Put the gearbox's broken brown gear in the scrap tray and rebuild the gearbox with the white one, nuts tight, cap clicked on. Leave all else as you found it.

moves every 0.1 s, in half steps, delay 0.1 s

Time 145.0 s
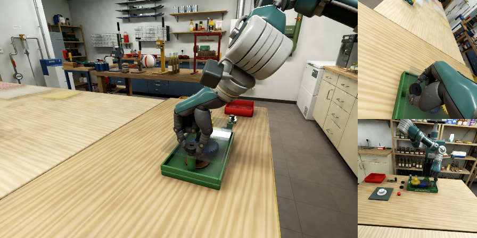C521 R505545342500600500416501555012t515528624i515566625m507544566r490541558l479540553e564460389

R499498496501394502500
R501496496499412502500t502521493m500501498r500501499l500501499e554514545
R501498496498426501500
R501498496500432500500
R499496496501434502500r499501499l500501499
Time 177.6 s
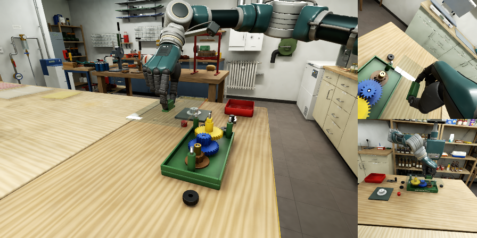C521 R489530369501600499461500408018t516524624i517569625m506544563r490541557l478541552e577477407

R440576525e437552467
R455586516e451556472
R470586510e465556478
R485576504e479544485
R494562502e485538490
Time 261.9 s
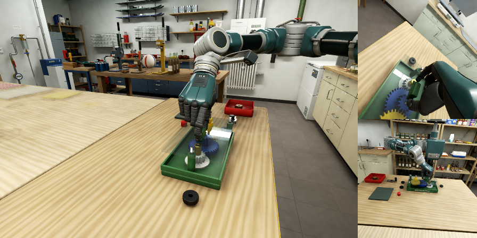C521 R512545359499600502461501408029t515517624i516578625m506544568r490541559l479540554e592492417

R499458490500496500500r500500504l500500502e495476495
R490456457500480500500t500501500m500500503l500500502
R479466423500464500500r500500502
R474490404499452498500l500500502
R475512401499444498500r500500501e400514446
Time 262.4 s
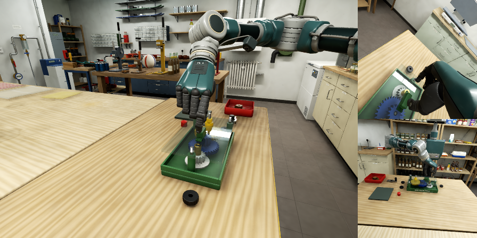C521 R510536351498600501474501403027t515518624i516576625m506544574r490540565l478539558e584487414

R477534407500440500500e402520438
R479550417500438500500l501500501e406532430
R486560435499440498500e422544434
R490562457499442498500e441542442
R496556476500454500500e456534454
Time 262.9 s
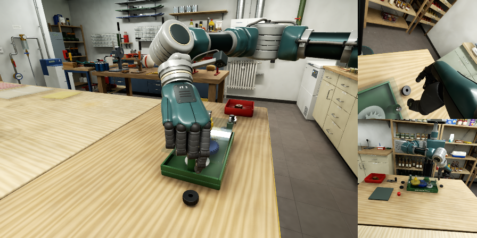C521 R504546328500600500530501405027t515518624i516576625m506544574r490540566l479539560e559494396

R499544488500468500500e475526469
R501522496500482500500
hold
hold
hold
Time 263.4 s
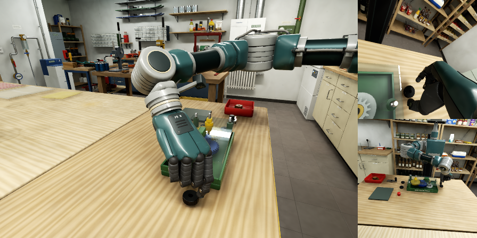C521 R503556325500600500554500416027t515518624i516576625m506544574r490540566l479539560e552500389

hold
R501518498
R503536497t500503500i500497500
R501540498t500505500i500495500
R501530498
R501516498t500504500i500495500
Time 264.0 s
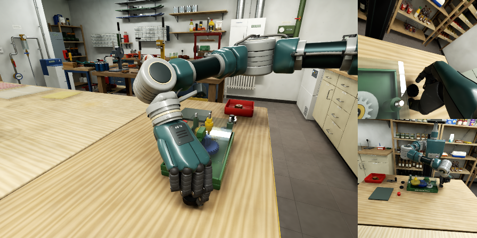C521 R503562325500600500554500416024t515520624i516574625m506544574r490540566l479539560e552503389

Rt500504500i500495500
Rt500504500i500495500
Rt499504500i499495500
Rt500505500i500495500
Rt500503499i500497499
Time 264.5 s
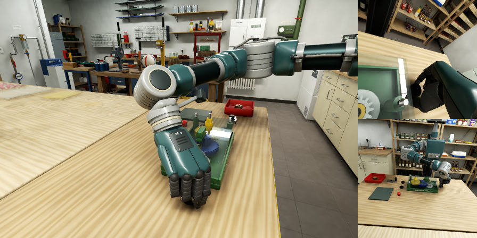C521 R503564325500600500554500416015t515525625i515567626m506544574r490540566l479539560e552505389

Rt501509497i501491497m500500498r500500498l500500498
Rt502514496i502486495m500500497r500500497
R501496498t502516496i502485496m500500497l501500497
R501476498500496500500m500500497r500500497
R501452498500488500500i502486496m500500497r500500497l501501497e494474493
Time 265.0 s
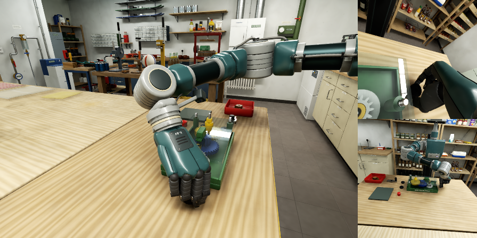C521 R503564325500600500554500416013t515527624i515565625m506544571r490540564l479539558e552504389

R504426505500464500500t501515496m500500497e482460480
R504408515501438502500m500500497r500500497l500500498e471452462
R505408532500422500500m500500497l500500498e474452459
R507418548502414499500m500500497r500501497l500500498e482452465
R510448559502412499500e491442474
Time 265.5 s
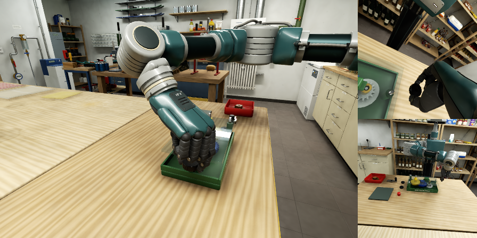C521 R503544329499600499583500445013t515527624i516566625m506544567r490540560l479540554e548494383

R511480561502414499500m500500497r500501498l500501498e498432478
R508508545502430499500e499450482
R504522524502452499500e496482486
R503518510501474498500m500501499r499501499l500501499
R501506502
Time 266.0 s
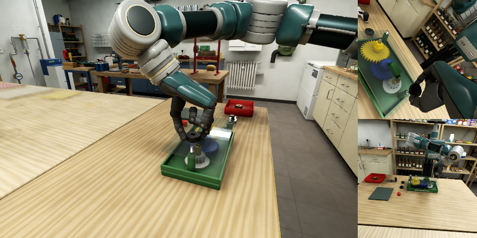C521 R505540342499600499600501509013t515527624i516566625m506544563r490541557l478541552e548481379

hold
hold
hold
R501504496
R498508494498500501500
R498510494
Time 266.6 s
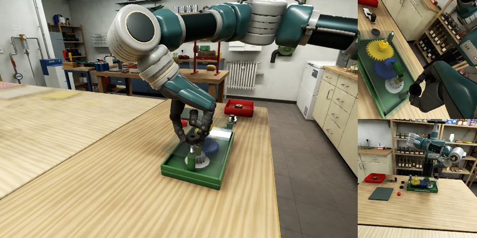C521 R505541343500600500599500513013t515527624i516566625m506545562r490542556l478542551e547482378

R501510496
R501510498
R501510498
R501510498
R501508498
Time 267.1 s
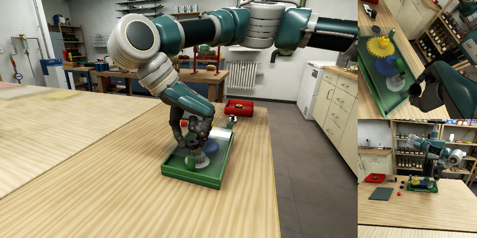C521 R505544343500600499599500513013t515527624i516566625m506545562r490542556l478542551e547484378

hold
hold
R501500496501548502500t502517495i502483495r500501499e509504516
R503500495501598502500t503519495i503482494
R503500495500618500500e537508558
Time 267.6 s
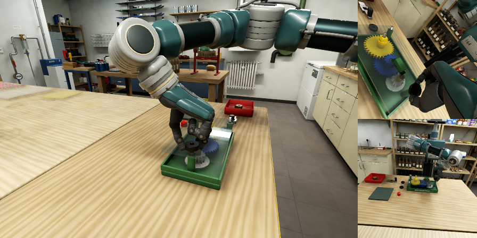C521 R505545342499600499600501499013t515527624i516566625m506545562r490542556l478542551e547485380

R503500495499618498500
R503498495500618500500t503519494i502482494e561494572
R503498495500618500500
R500498494500618500500e579480568
R500498494499618502500e580468557
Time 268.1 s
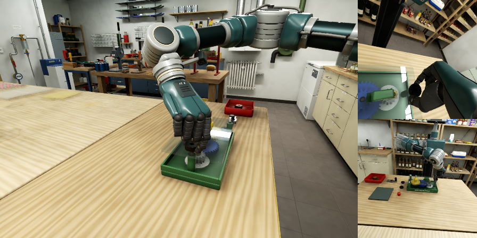C521 R505545342500600501544501410013t515527624i516565625m506545562r490543556l478542551e562484398

R500498494499614502500e573454540
R501498496500608500500
R501498496500596500500e542418495
R500500494501584502500
R500500494501576502500e501366421
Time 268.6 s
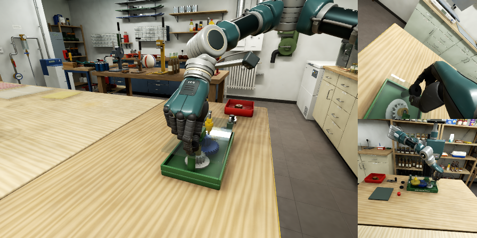C521 R505545342500600501446501416013t514527624i516565625m506545562r490543556l478542551e579469406

R501498496500562500500
R501498498502544499500t506521494i502484495e492420424
R501500498502532499500e496468464
R501500498502528499500e497486482
R501500498502528499500e494492487
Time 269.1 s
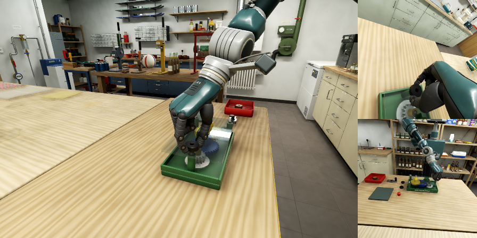C521 R505545342500600500411500454013t513527624i516565625m506545562r490543556l478542551e579444388

R503500495502528501500e497506505
R501500496502528501500e498522521
R501500496502530501500e495530528
R501500496502546499500e486546533
R501500496502572499500t507519495i502482494e471544516
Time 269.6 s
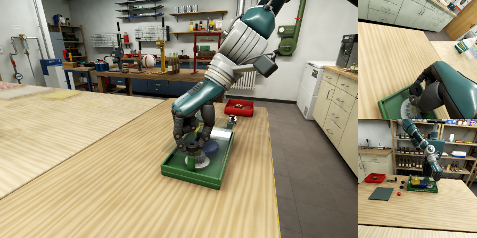C521 R505545342500600499402500480013t514528624i516565625m506545562r490543556l478542551e579447390

R501498496502592499500
R499498496504606499500e437494436
R499500496504614499500
R501498496504618499500t503518495i503481494e426520435
R501498496502618499500e426570471
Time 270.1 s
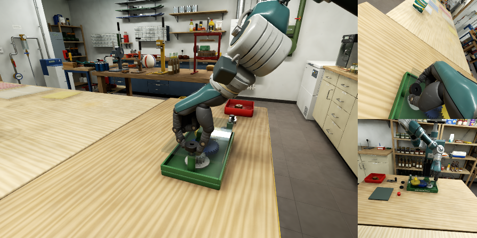C521 R504545342500600499421501561012t516528624i515566625m506545562r490543556l478542551e566451382

R501500496502618499500e431578475
R503498497501618498500
R503498495501618498500e456524446
R502498493501608498500t502513496i502486496
R502498493501572498500t500504499i500496499
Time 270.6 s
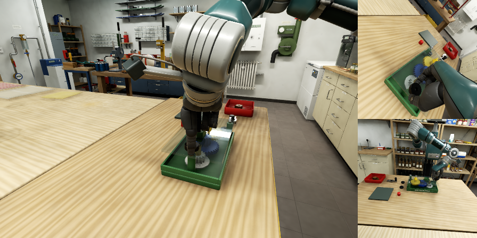C521 R505545342499600499519501598012t517528624i515566625m506545562r490543556l478542551e551463372

R501498496501532498500t499499500i500500499
R503498495502510499500t499498500i500501500
Rt500498500i500501500
Rt500497500i500502500
Rt500494500i500505500m500499502r500499502l500499501
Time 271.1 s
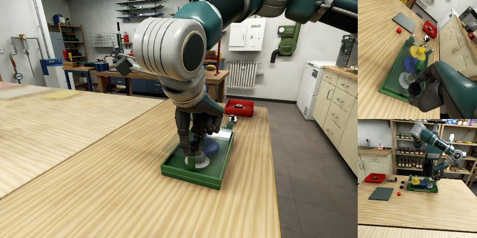C521 R505545342500600500551500586016t516526624i515569625m506545562r490543556l478542551e548466369

Rt499495500i500505500m500499507r500499504l500498504
Rt499496500i500503500m500499508r500497504l501497504
R499498498500490500500m500499507r500499505l501499505
R499498498500450500500i500499500m500500505
R502500499500410500500m500500504r500500503l500500503e523474523
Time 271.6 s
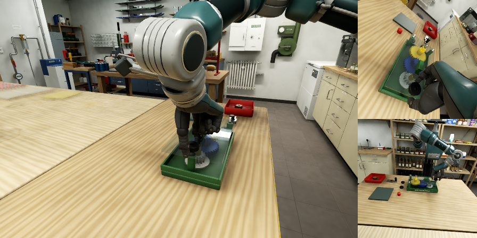C521 R505545342500600500549500587023t516521624i515574625m506544570r490540560l478539555e548466369

R504498499500392500500r500500502
R503498497500390500500r500500502l500500502
R501500498500392500500r500500502e545506573
R499500498500392500500r500500502
R499500498500390500500l501500501
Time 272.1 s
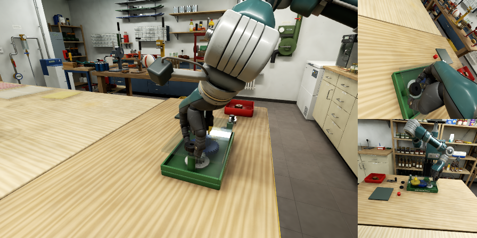C521 R505545342501600500457500590023t516520624i515573625m507543574r490540564l478539559e557462381

R501498498499390502500e572510580
R503498497498392501500
R501498498500394500500e573522569
R499500498501408502500
R498500501498422501500e542512532
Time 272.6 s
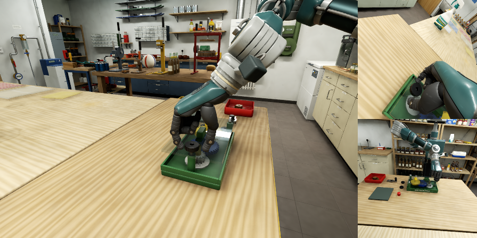C521 R505545342501600501401501510023t516520624i515573625m507543574r490540566l479539560e575466401

R500500500498428499500
R499498498498432501500
R499498498499436502500
R498498499501438502500e503568526
R499500498501434502500
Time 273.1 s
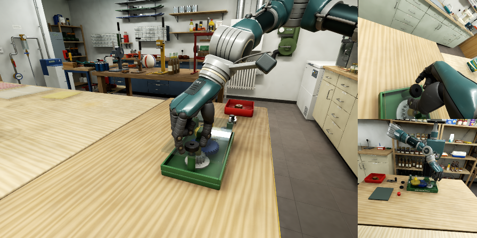C521 R505545342500600500416500446023t516520624i515573625m507543574r490540566l479539560e582470408

R502502499500428500500
R501500498500424500500
R501500496500412500500
R501500496501398502500
R501500498501392502500e427528454
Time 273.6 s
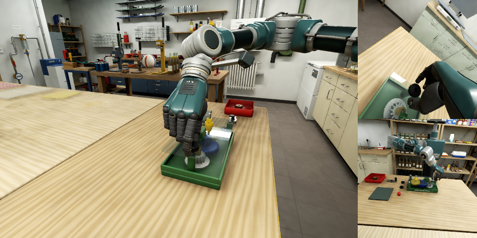C521 R505545342500600500471500404023t516520624i515573625m507543574r490540566l479539560e576489409

R501500498500390500500
R501498498502390499500
R501500498502390501500e424506427
R499500498502390501500e431490423
R501500498502388501500t500501500i500499500e442476425
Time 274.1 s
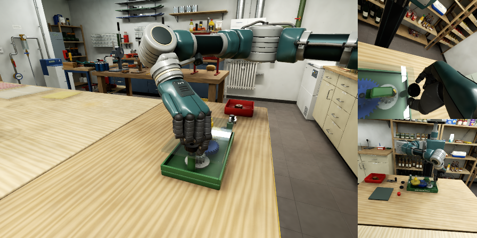C521 R504545342500600499566499425023t516520624i515573625m507543574r490540566l479539560e557494394

R501500498504388501500t500505500i500495500e453464428
R500500500504392501500e466454437
R500500500504424501500t500505500i500495500
R500498500502466501500t499504500i500495500
Rt499504500i500499500
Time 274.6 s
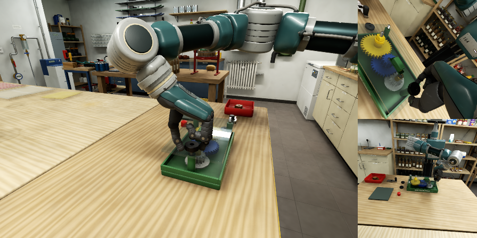C521 R504545341500600499600500509016t516525624i515569626m507543574r490540566l479539560e546486378

Rt500504500
Rt500501500i500496499
Rt501508498i501487497m500500499r500500499l500500499
R502500499502514499500t502515495i503480494m500500497r500500497l500500497
R502500499502558499500t502519494i503478493e512506520
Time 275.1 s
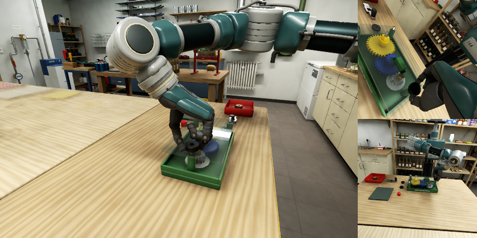C521 R504545342500600500599500512012t515528624i515567626m507543573r490540565l479539559e546486378

R501500498500600500500t503519494m500500497r500500497
R501498498500616500500m500500497r500500497l501501498e542506561
R501498498500620500500m500500497l501501498
R501498498500620500500m500500497r500500497l501501498e567496577
R501498498498620501500m500500497l500500498e577486576
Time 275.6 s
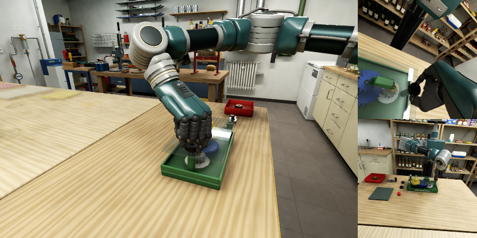C521 R504545342500600501568501427012t514528624i515566625m507544569r490540561l479540555e554487390

R503498497499620502500m500500497r500501497l500500498
R503498495501618502500e583474560
R503498495498612501500t503520494m500500497r500501498l500501498e573454540
R503498495498604501500
R503498495498588501500
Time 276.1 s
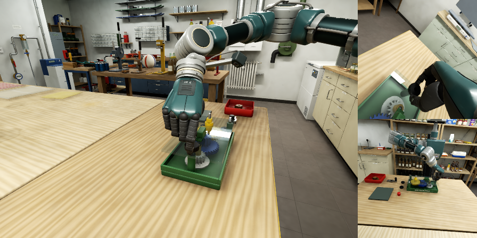C521 R504545342500600501468501405012t514528624i515566625m507544564r490541557l478541552e575480407

R503498495499574502500t504520494m500501499r500501499l500501499e524422483
R502500493501566502500
R502500491500560500500e496386431
R502500493500548500500e490394418
R503500495500538500500e489414420
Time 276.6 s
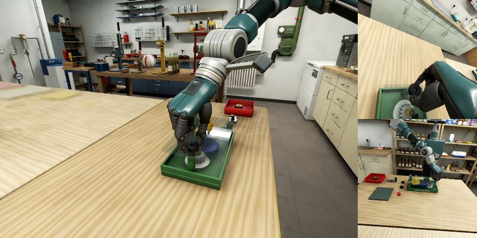C521 R504545342500600500417500444012t513527624i515565625m507545563r490542556l478542551e580456399

R505500495500532500500e491448444
R505500495500530500500e495476472
R505500495500532500500e499504502
R502500493500532500500t506521493i503481494r499501499e498524523
R502500493500534500500e496534530
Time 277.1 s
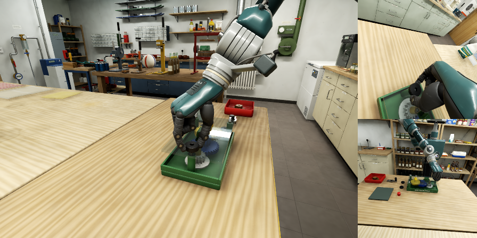C521 R504545342500600500404500471012t513528624i515565625m507545563r490542556l478542551e579444388

R502500493502552499500e487550535
R502500493502578499500
R502500493500596500500
R502500491500608500500
R500500494502616499500
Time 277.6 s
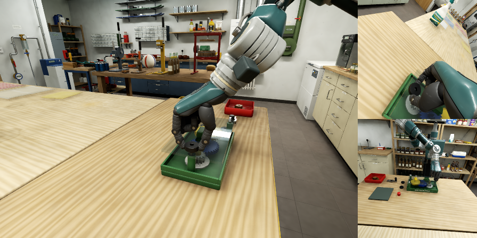C521 R505545343501600499407501537012t514528624i515566625m507545563r490543556l478542551e573451390

R500500494502618499500e426530441
R500500492502618501500e424574473
R500500494500618500500e433576475
R501500496499618498500t506520494e449544456
R500500494501618498500e459524449
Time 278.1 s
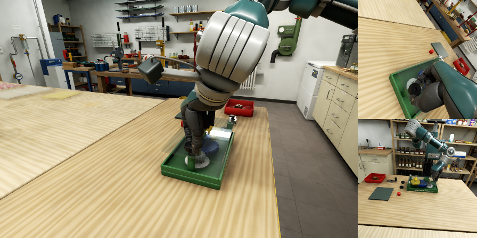C521 R505545342500600499491501600012t514528624i515566625m507545563r490543556l478542551e554462377

R500500494502604499500t504512497i502488497
R499500496500564500500t499502500i500498500
R499500498500526500500t498499500i500500499
R501500498500508500500t499498500i500501500
Rt500498500i500501500
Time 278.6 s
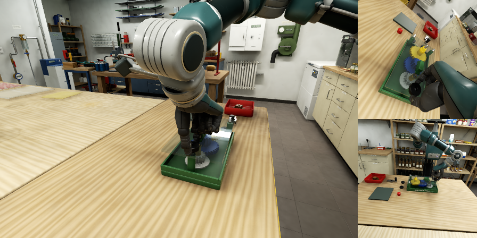C521 R505545342500600500551500586014t513527624i515568625m507545563r490543556l478542551e548467370

Rt500497500i500502500
Rt501494500i501505500m500499503r500498502l500499502
Rm500499507r500499504l500499503
Ri500503500m499499508r501497505l501498505
R501498498500482500500m499500506r500499506l501499503
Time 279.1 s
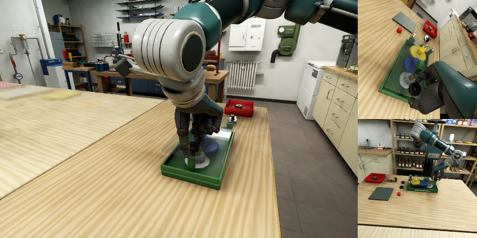C521 R505545342500600500551500586022t514521624i515574626m507543567r490541558l478541553e548467370

R501498498500440500500i500499500m500500505r500500504l501498504e513482509
R501498498501406502500t501500500m500500502r500500504
R501498498501392502500m500500502r500500502l501499503e534472534
R501500498500390500500r500500502e538490556
R501500498500392500500e543510575
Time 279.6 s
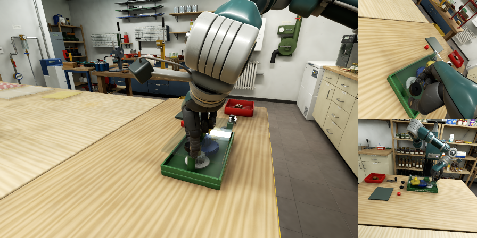C521 R505545342500600500482500598023t515521624i515573626m506543573r490540565l479539559e553462375

R501500498500392500500r500500501l500500501
R501500498500390500500
R501498498501390502500e573512579
R501498498501392502500
R501498498500396500500e569520562
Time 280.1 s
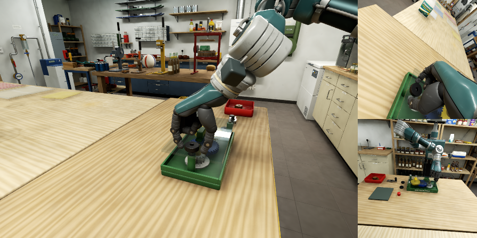C521 R505545342501600500406500535023t515521624i515573626m506543574r490540566l479539560e568464395

R500500500498410501500m500500501
R498500501498420501500
R498500499498428501500e528508519
R498498499498434501500
R499498498500436500500e508544523
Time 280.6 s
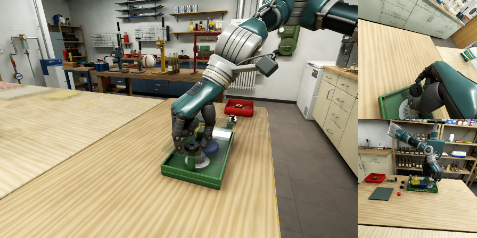C521 R505545342501600500409501458023t515521624i515573626m506543574r490540566l479539560e581468406

R499498498501436502500e502582531
R500500500501430502500e492604525
R502500499500424500500e480608512
R501500498500418500500
R501500498500408500500
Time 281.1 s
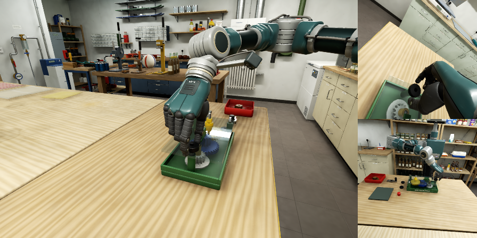C521 R505545342501600500453500412023t515521624i515573626m506543574r490540566l479539560e580488412

R501500496501396502500
R501500496501390502500
R501500496500388500500
R499500498502388499500
R501500498502390501500
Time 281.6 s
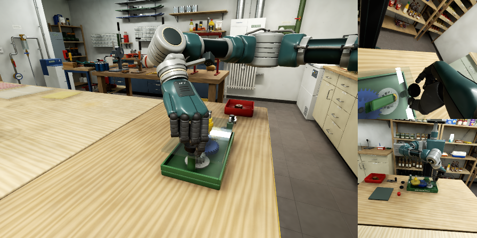C521 R505545342500600499548499412023t515521624i515573626m506543574r490540566l479539560e563499400

R501500498502390501500
R501500498504390501500t500503500i500496500
R499500498504390501500t500504500i500494500
R500498500504400501500t500504500e472400443
R500496500502440501500t500504500i500494499
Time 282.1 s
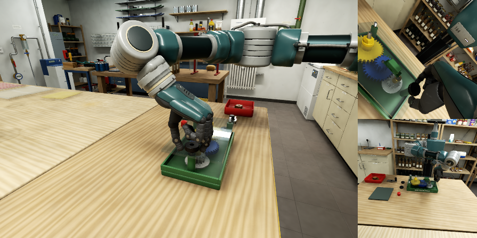C521 R504545342500600499600500495018t515523624i515569626m506543574r490540566l479539560e548496382

Rt500503500i500499499
Rt500503500
Rt500504500
Ri500501500
Ri500495499m500500499
R501500498502530501500t501510497i501487497m500500497r500500498l500501498e504500507
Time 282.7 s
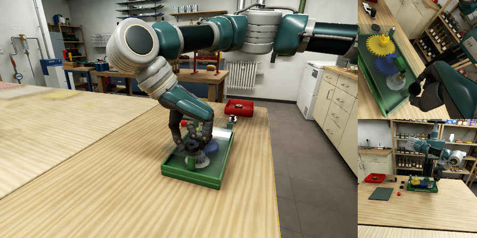C521 R504545342500600499599500512014t515528624i515570625m506543574r490540566l479539560e546487378

R503500497501578502500t502517495i503480495r500500497l501500497
R501500498500608500500t502518494m500500497l501500497e533510551
R502500499499616498500t502519494i503481494m500500497r500500497l501501497
R501498498500618500500m500500497r500500497l501500497e557498572
R503498497498618501500m500500497l500500498
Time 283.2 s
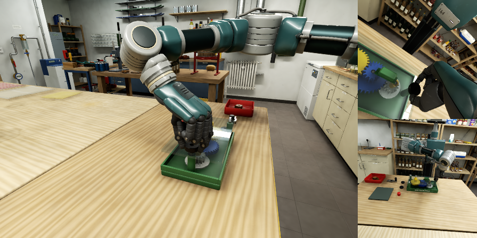C521 R504545342500600501583500445012t515528624i516567625m506543570r490540563l479539556e552489388

R503498497498618501500m500500497r500500497l500500498e579492576
R503498497500618500500e582480567
R503498495501614502500i501482495m500500497r500501497l500501498e578462551
R503498495501608502500
R503498495499598502500
